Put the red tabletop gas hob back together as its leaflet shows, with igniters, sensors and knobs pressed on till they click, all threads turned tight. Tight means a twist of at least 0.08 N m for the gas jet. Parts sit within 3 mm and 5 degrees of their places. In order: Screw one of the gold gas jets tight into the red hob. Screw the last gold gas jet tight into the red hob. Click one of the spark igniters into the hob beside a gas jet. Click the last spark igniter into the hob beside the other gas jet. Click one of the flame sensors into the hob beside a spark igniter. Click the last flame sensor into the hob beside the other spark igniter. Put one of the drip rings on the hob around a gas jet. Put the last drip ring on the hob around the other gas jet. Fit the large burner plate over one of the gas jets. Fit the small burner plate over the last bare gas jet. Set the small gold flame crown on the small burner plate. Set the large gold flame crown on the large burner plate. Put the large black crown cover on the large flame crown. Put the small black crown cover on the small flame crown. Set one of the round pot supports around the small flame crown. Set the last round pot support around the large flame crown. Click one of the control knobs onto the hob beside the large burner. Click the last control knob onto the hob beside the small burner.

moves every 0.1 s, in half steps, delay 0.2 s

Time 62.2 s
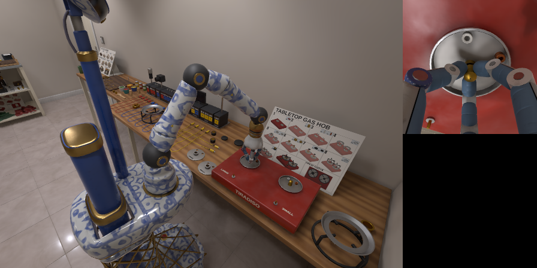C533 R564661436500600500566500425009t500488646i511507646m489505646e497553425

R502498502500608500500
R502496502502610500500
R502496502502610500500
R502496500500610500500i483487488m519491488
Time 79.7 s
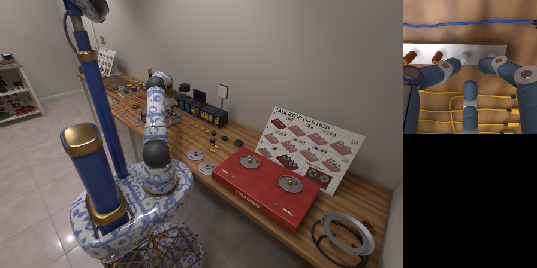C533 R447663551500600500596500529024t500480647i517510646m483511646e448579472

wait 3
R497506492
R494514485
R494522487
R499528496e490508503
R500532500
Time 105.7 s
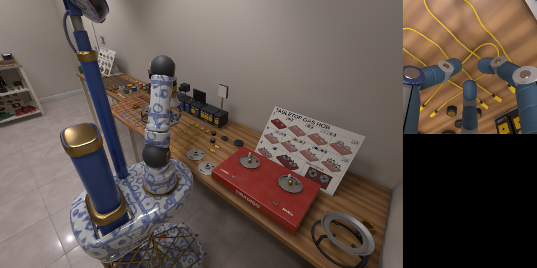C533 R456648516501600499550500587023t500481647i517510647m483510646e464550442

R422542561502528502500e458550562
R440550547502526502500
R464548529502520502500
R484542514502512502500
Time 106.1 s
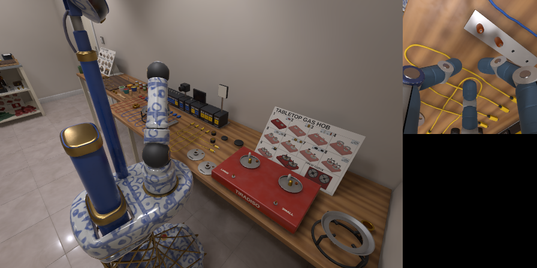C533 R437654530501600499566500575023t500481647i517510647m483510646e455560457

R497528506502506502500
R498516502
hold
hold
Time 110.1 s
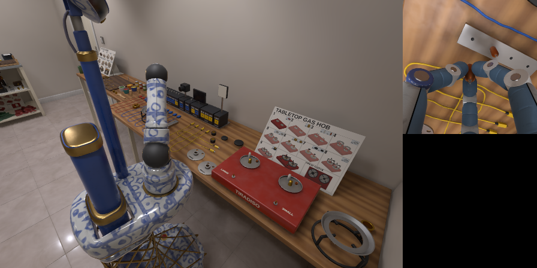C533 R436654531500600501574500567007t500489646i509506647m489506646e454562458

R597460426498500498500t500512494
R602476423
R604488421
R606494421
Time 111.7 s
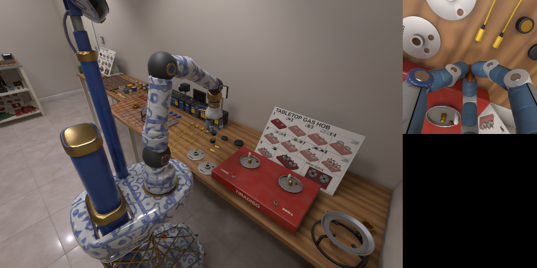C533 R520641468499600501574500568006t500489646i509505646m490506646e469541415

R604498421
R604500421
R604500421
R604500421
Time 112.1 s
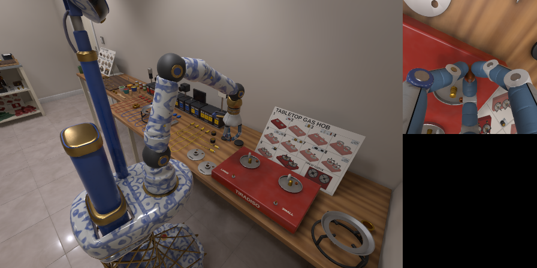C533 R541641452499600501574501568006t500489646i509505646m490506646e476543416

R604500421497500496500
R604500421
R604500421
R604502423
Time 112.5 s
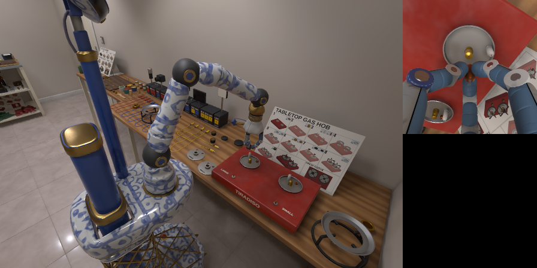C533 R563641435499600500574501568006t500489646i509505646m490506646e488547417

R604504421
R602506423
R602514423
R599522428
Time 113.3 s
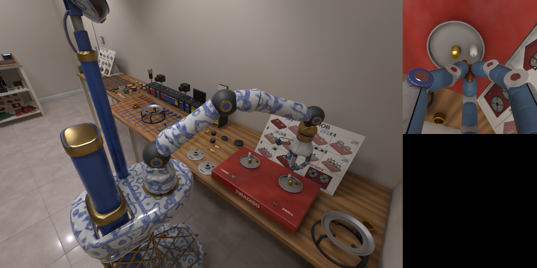C533 R604646404499600500574501568006t500489646i509505646m490506646e522571409

R512526496t500511494i487492492m512493493
R504514499t500509495i489494494m510494494
R502506500
hold
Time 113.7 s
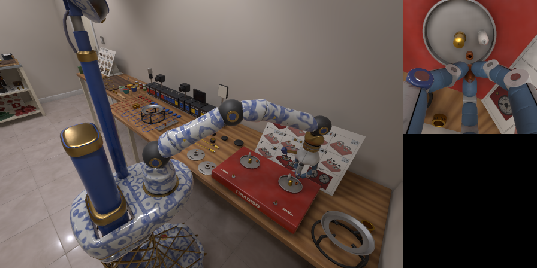C533 R609653401500600500574500568006t500489646i509505646m489506646e529579406

Ri489493494
hold
R500500500
R498510500
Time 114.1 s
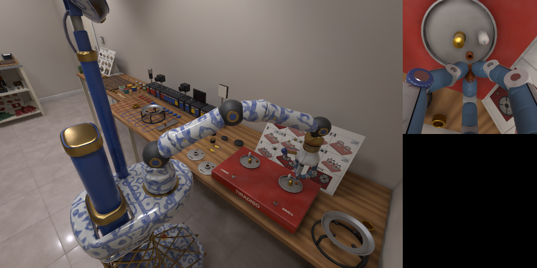C533 R609654401500600500574500568007t500489646i509506647m489506646e529579406

R494522501
R496522503
R498516500
R500514500
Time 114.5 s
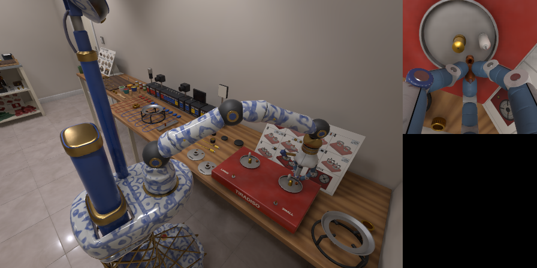C533 R609657401500600500574500567007t500489646i510506647m489506646e528579406

R500514500
R500514500
R500514500
R498514500
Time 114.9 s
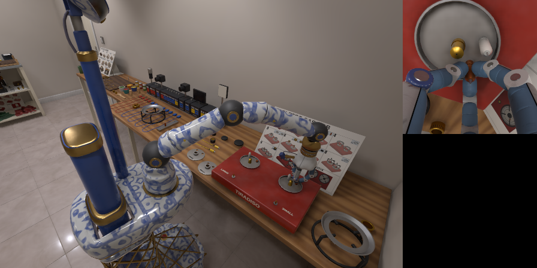C533 R609660401500600500574500568007t500489646i509506647m489506646e529580407

R500518500t500510495i487492492m512493493
R500518500t500511494i486491491m514492492
Rt500512494i485490490m515492492
R500502500
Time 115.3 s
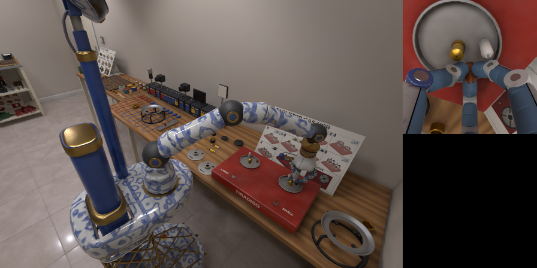C533 R609661401501600500574499568006t500490646i509506646m489506645e529580407

R500488500
R500488500m516491491
R498490500
hold
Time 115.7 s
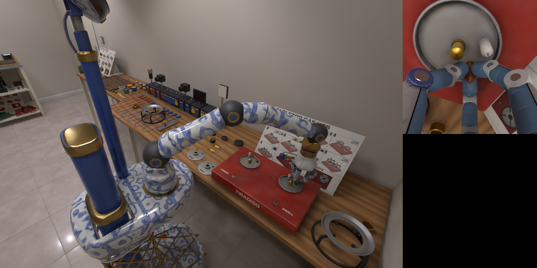C533 R609660401500600500574500568006t500489646i509505646m489506646e529580406

hold
R498494500t500506497i492495496m508495496
R498496500t500500499i499500500m501500500
Rt500499500i501500500m499500500
Rt500499500i501501500m499501500
Rt500498500i502501499m499501499
Rt500497500i502501499m498501499
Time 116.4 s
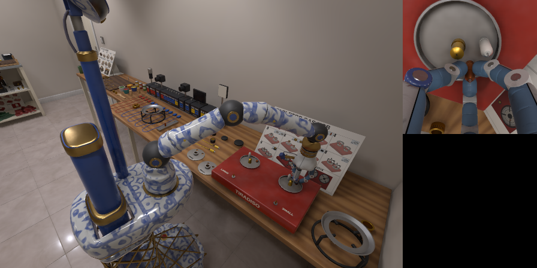C533 R609660401500600500574500568010t500488646i510506647m487507647e529580406

Rt500494500i505503500m495503499
Rm496502500
Ri504502500m498501500
R500490500t500498500i503501500
R500472500i502501500
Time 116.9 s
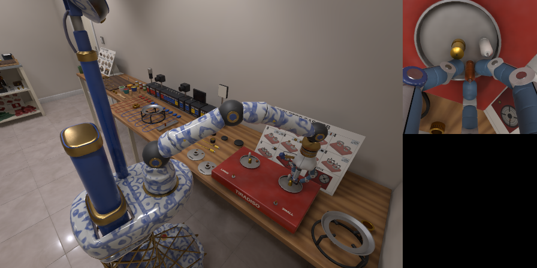C533 R609660401500600500574500568020t500483646i514509647m483510646e529580406

R491456507t500499500
R474446520
R451454541
R426468563
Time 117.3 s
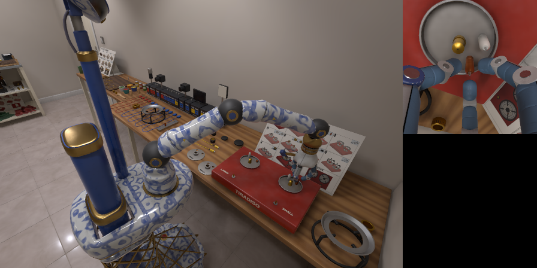C533 R608655402500600500574500568023t500481646i517510647m483510646e528578407

R410484577
R400490582
R399494585
R399498585
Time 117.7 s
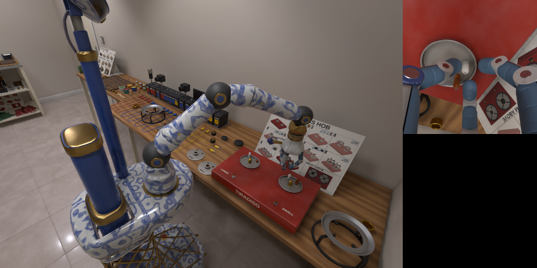C533 R594648413501600500574499568023t500480646i517510647m483510646e515563412

R399500587
R399500587
R399500585
R399500585
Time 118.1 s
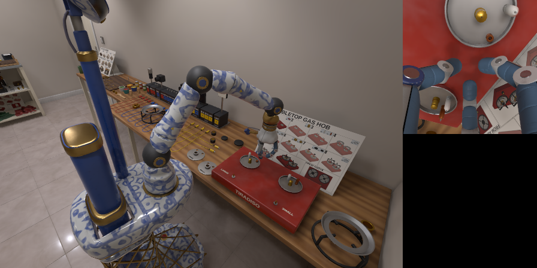C533 R573647431501600500574499568023t500480646i517510647m483510646e498552417

R399500587
R399500587
R399500585
R399498585503500504500
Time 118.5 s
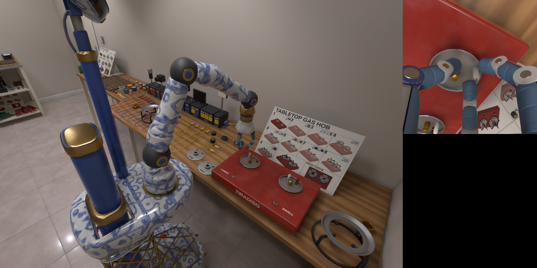C533 R552647448501600499574499568023t500480646i517510647m483510646e485546419

R399498587
R399500585
R401500584
R399500585
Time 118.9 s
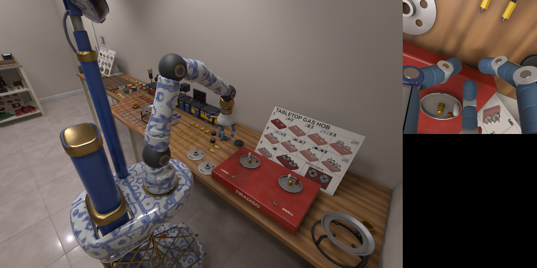C533 R533647464501600500574500567023t500480646i517510647m483510646e476544420

R399500585
R399500585
R399500585
R401498584e479510541
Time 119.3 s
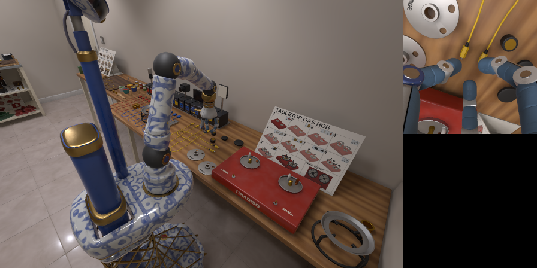C533 R509647484501600499574500567023t500480646i517510647m483510646e471544423

R399500585
R399500585
R401500584
R401500584502500502500
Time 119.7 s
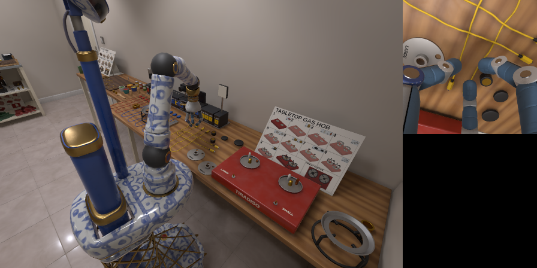C533 R490647499501600499574500567023t500480646i517510647m483510646e467546432

R399502585
R399506585
R403514584
R404524582
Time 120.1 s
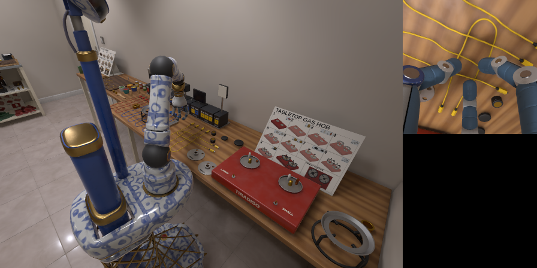C533 R466647519500600499574500567023t500480646i517510647m483510646e463551445

R413536573
R430550560
R453554541
R475548524
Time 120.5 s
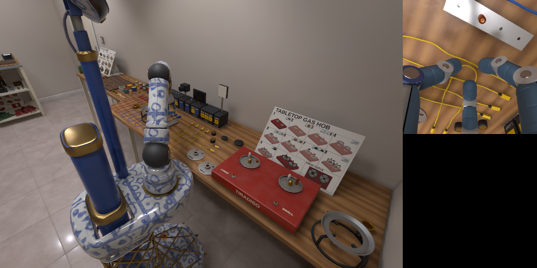C533 R446652536501600499574500567023t500480646i517510647m483510646e455563459

R491536511
R499522504
R500510502
hold
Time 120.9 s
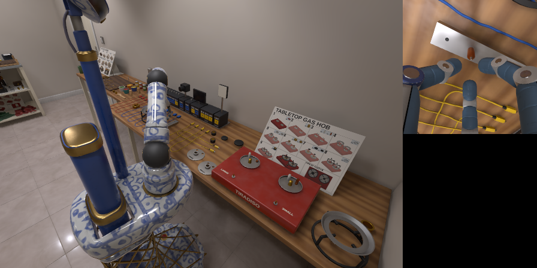C533 R439662541500600499574500567023t500480646i517510647m483510646e452570466

hold
hold
hold
R500520498
R500538498
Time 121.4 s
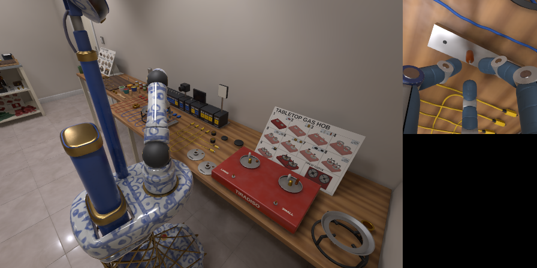C533 R439663542500600500574500567023t500480646i517510647m483510646e452571467

R500542500
R500532500
R500524500
R502518500
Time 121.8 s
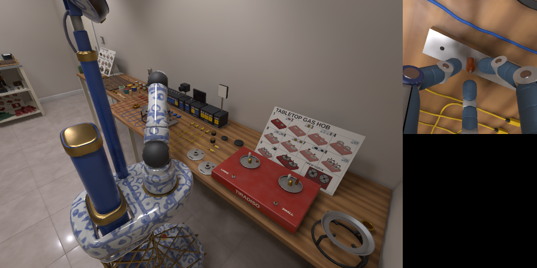C533 R439669542500600500574500567023t500480646i517510647m483510646e452573468

hold
hold
hold
Rt500502500i497498500m502499500
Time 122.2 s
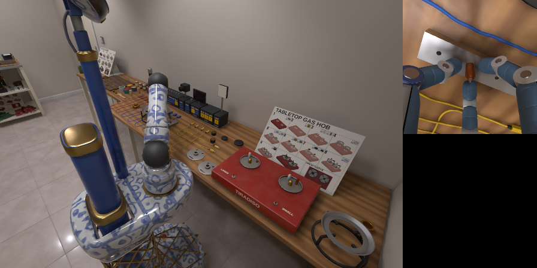C533 R439673542500600500574500567023t500480646i517510647m483510646e452574469

Rt500505500i495497500m503498500
Rm503498500
Rt500505500i495497499m504498500
Rt500505500i495497499m504498500
Ri495497500
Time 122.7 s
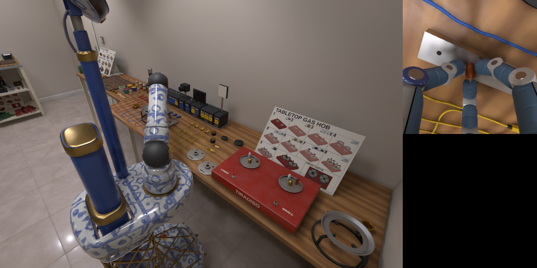C533 R439673542500600500574500567015t500485646i513508647m486508646e452574469

Ri498499500m504498500
Rm501499499
Rt500506497i492496495m507496496
Rt500511494i486492491m512493492
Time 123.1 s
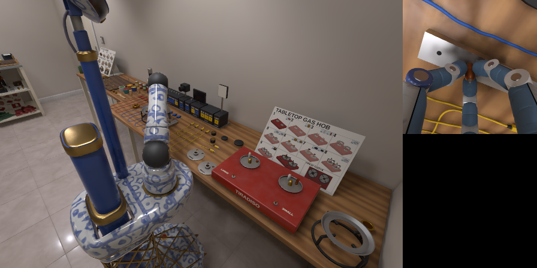C533 R439673542500600500574500567009t500488647i511506647m489507647e452574469

Rt500510495i488493493m511494494
hold
Rt500508496
hold
hold
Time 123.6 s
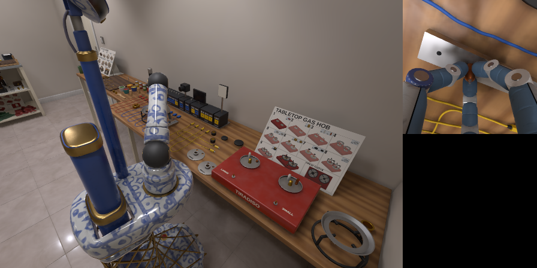C533 R439673542500600500574500567007t500489646i510506646m489506646e452574469

R500480498
R500458498
R505436491
R512422482
R529418460t500509496i488493493m511494494
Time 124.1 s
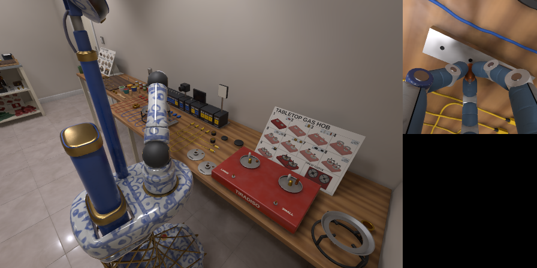C533 R439667541500600500574500567007t500489646i510506646m489506646e452572468

R546420435t500510495i487492492m512493493
R563436415t500511494i485491491m514492492
R571456403t500512494i485490490m515491491
R575474397
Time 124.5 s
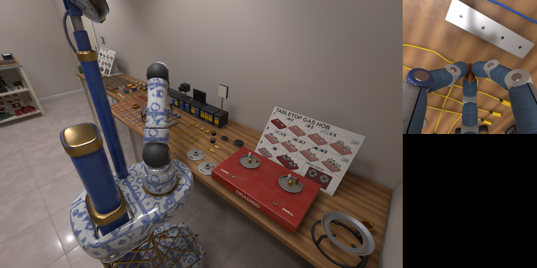C533 R446651531500600501574499568007t500489646i509506646m489506646e455561457

R576484395
R578492392
R580498394
R582500396
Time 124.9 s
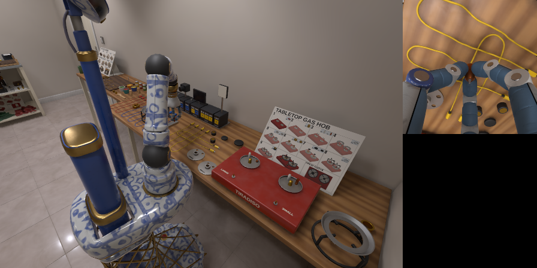C533 R462646510500600501574499568006t500489646i510505646m490506646e460548438

R585500399
R590500403
R594500408
R601502413
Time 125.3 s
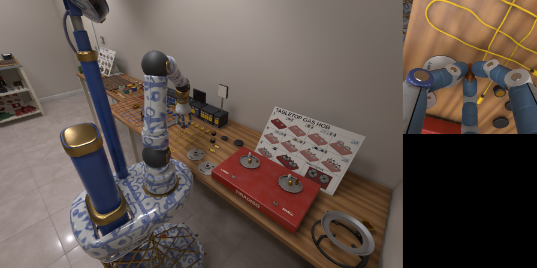C533 R479646489500600501574500568006t500489646i510505646m490506646e462542421

R604502417
R608500420
R611500426
R616500433
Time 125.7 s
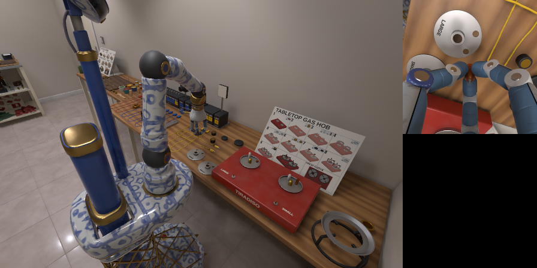C533 R500646471499600501574500568006t500489646i510505646m490506646e463540412

R619500437497500496500
R621500441
R622500445
R624502449
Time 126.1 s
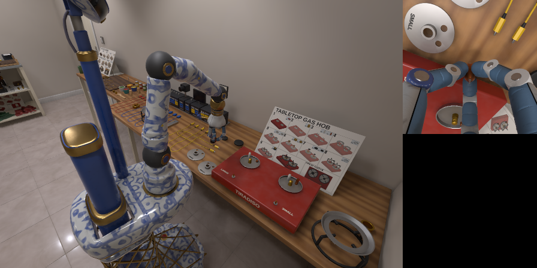C533 R523646458499600501574500568006t500489646i510505646m490506646e468541413

R624504450
R625506452
R621510453
R609516457
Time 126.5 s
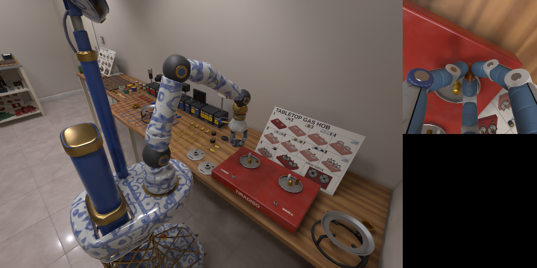C533 R548646448499600501574500568006t500489646i510505646m490506646e480544419

R592522463
R563526473e549530517
R540526484e532524514
R521520493
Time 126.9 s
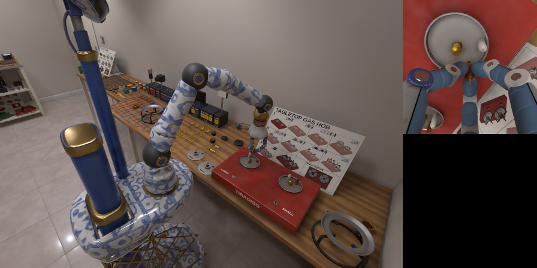C533 R569650440499600501574500567006t500489646i510505646m490506646e496552423

R511512494t500509496i489494494m509495495
hold
R502500500t500509495
Rm509494495
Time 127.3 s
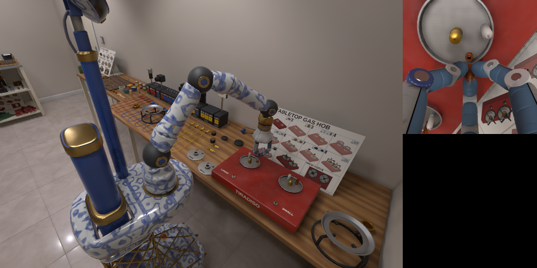C533 R573653438500600500574500567007t500489647i510505646m490506646e501555424

hold
R500502500
R500512498
R500522498
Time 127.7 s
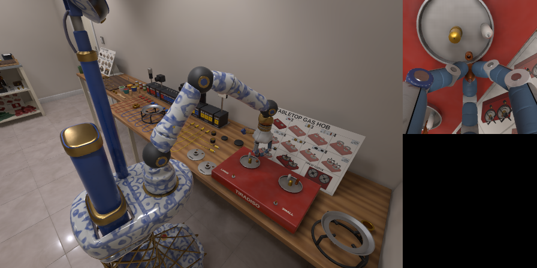C533 R574653438500600500574500567007t500489646i510506646m489506646e501555425

R500522498
R498518498
R498514500
R500514500
